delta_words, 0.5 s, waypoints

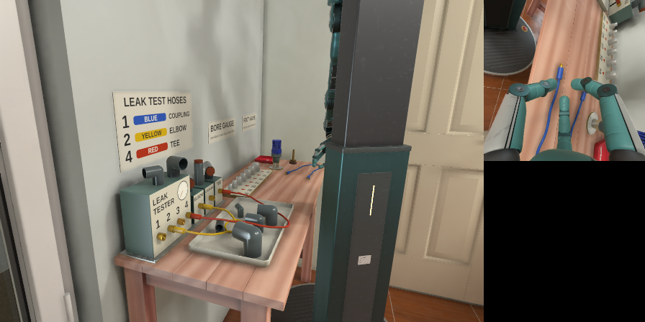R 375 341 1337, -64 65 -42, -74 -38 55, 27, tips 0 -22 152, 19 11 152, -19 11 152. Base. Camera 1211, 0 24 97, 100 -1 0

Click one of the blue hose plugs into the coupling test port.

R left 2 up 1 near 2 tipaway 0 open 1t500499500i500500500m500500500 B499500502
